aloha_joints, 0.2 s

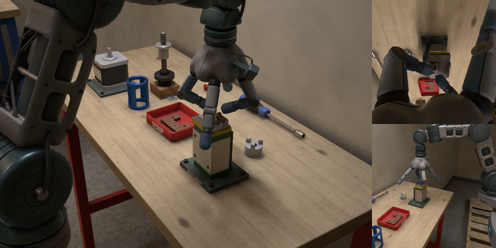R joints 29 -43 21 85 0 74 -121, 606 21 955, 0 0 -100, -71 70 0, 14, tips 0 -16 126, 120 0 141, 0 17 126, -122 0 140. Torso joints 519. Camera 147 -634 1396, 44 75 -50, 86 -51 -1
[0.506, -0.752, 0.371, 1.483, -0.006, 1.290, -2.108, 0.08, 0.000, -0.016, 0.126, 0.120, 0.000, 0.141, 0.000, 0.017, 0.126, -0.122, 0.000, 0.140, 0.519]

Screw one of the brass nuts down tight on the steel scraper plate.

[0.513, -0.766, 0.376, 1.512, 0.005, 1.250, -2.115, 0.09, 0.000, -0.016, 0.127, 0.123, 0.000, 0.139, 0.000, 0.017, 0.126, -0.123, 0.000, 0.139, 0.519]
